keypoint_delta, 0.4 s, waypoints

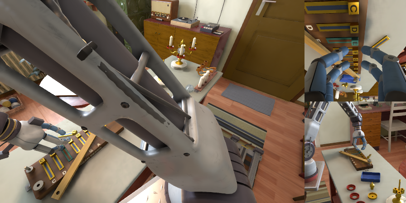R -347 441 234, 27 92 30, -76 1 65, 25, tips 18 -21 147, 18 20 146, -18 20 146, -18 -20 146. Base. Camera 514, 0 71 71, 100 0 0

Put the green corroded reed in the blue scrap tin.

R499524500503500497496500502t500500500i500500500m500500500r500500500 B500500500
